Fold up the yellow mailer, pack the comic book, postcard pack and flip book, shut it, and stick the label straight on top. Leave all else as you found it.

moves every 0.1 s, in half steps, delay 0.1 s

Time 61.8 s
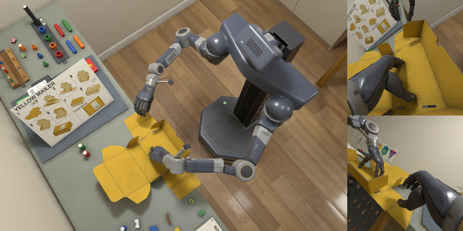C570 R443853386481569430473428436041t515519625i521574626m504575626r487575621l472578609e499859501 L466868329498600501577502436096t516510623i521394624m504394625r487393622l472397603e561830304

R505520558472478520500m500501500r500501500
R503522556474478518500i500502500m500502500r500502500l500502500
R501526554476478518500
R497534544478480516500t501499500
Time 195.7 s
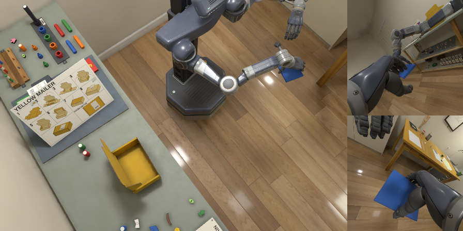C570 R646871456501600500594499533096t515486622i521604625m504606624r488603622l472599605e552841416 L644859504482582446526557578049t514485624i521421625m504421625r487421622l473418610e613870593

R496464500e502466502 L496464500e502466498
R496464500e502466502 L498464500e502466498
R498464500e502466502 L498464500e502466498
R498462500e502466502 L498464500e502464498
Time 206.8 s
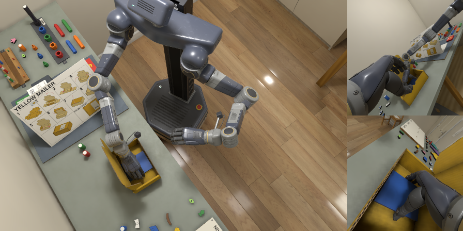C570 R432868316501600499553499415096t515482621i521605624m504608623r487605622l472601604e388817410 L489814340443582506581557491049t514485624i521421625m504421625r487421622l473418610e570824391

Rt500494496i500513492m500508496r500508495
Rt500497498i500511494m500504499l499511492
Rt500502500i500504497m500498502
Ri500498500r500501500l499504497
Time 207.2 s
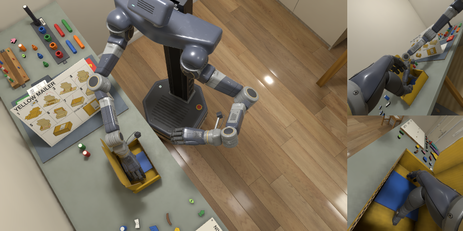C570 R432868316501600499553499415096t514476617i521615620m504617618r487613618l473608600e388817411 L489814340443582506581557491049t514485624i521421625m504421625r487421622l473418610e570824391

Rt500501500r500501500
Rt500501500
hold
hold
R500486504
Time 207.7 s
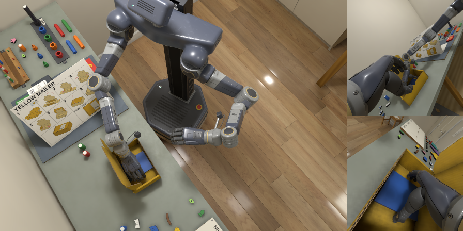C570 R432868316501600499553499415096t515479618i521614619m504615620r487615617l472611597e388817411 L489814340443582506581557491049t514485624i521421625m504421625r487421622l473418610e570824391

R500468504e498480496
R498442502e496464494
R498424504
R496420512502500504500
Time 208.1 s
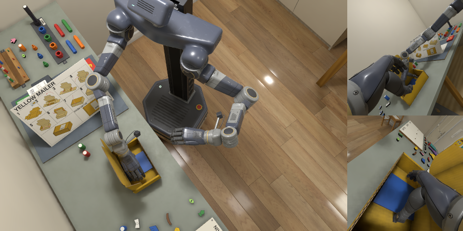C570 R432861316501600499553499415096t515480618i521614619m504615620r487615617l472611597e387813410 L489814340443582506581557491049t514485624i521421625m504421625r487421622l473418610e570824391

R494426524506504508500i500502500m500501500l500501499
R491430544510508514500t500503501i501500500m500499500
R485432562514512520500t500500501i500499501m500499501r500499500
R479434574518516524500t500503501l499501499e484434506
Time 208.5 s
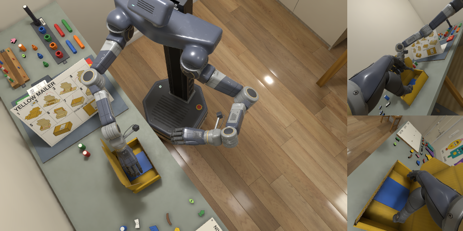C570 R431845321495600503550505414096t515480618i521616619m504615620r487615617l473611598e384803410 L489814340443582506581557491049t514485624i521421625m504421625r487421622l473418610e570824391

R477434580520516528500t501500500i500499501l499501499e490430508
R471434582518516528500e488434514
R463436581516518524500r500499501
R455436579514518522500t500499500i500499500l499503498
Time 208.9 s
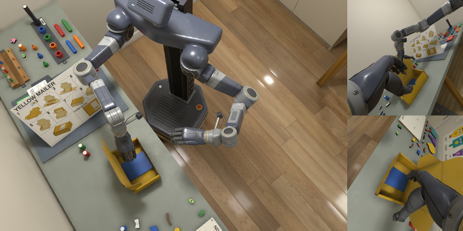C570 R425831338477596517537525411096t515481619i521614620m504614621r487614617l473608599e380789413 L489814340443582506581557491049t514485624i521421625m504421625r487421622l473418610e570824391

R449438577512518520500l499502498
R439444575506520514500t500504501i500497501m500499500e463456539
R429448571500520506500t500501501i500499501m500499501e449464551
R415454561496518502500t500503501m500499500e439476563
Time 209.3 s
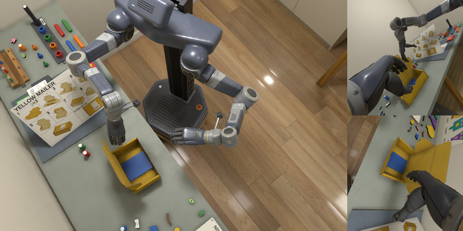C570 R414818354468590528519536409096t515481619i521612620m504614621r487613618l472610598e373779420 L489814340443582506581557491049t514485624i521421625m504421625r487421622l473418610e570824391

R407462553492516500500t500499500m500499501r500499500l500500501e439486567
R401466547490516498500e441490573
R401468545490516498500m500501500r500499501e445500573
R401466545488516498500m500499500e449524565
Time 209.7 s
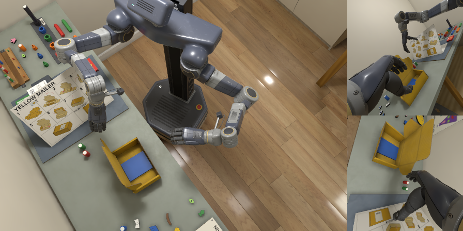C570 R395809366471592527507530405096t515483620i521612621m504613622r488613618l472610598e360775436 L489814340443582506581557491049t514485624i521421625m504421625r487421622l473418610e570824391

R401466543486516496500i500499500e451540565
R399468542484514494500t500504501i500497501m500498500l500499500e457540565
R397468540482514494500t499500500i499500500m500501500r500499500l500499501e463536569
R397468540482514494500t500503501i500499501m499500500
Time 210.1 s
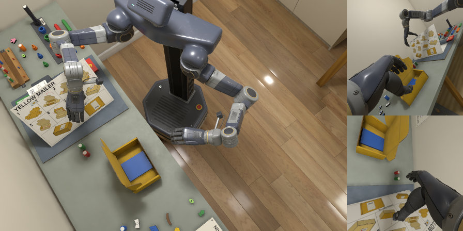C570 R373802375477595520497520402096t515483620i521611621m504612622r488612619l472609599e349781451 L489814340443582506581557491049t514485624i521421625m504421625r487421622l473418610e570824391

R397470540482514492500t500499500m500499501
R395472538480514490500t500503501m500499500
R395476536480514490500t500499500m500498501r500499501l500499500e485528564
R395480536480516492500t500502501i500498501m500499500e491520554
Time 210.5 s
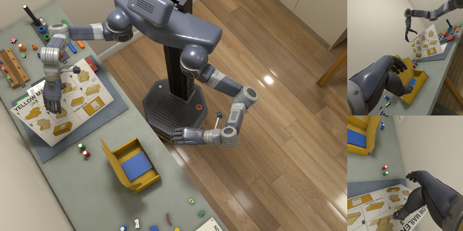C570 R351796383484598507487505401096t515484621i521610622m504611622r488611619l472609599e344788466 L489814340443582506581557491049t514485624i521421625m504421625r487421622l473418610e570824391

R395482536480516492500t500499500i500499500m500499501l500499500e493526546
R395486536482516492500t500502501i500498501e497524542
R393492536482518492500t500499500i500501500
R393498538484518494500t500502501i500499501
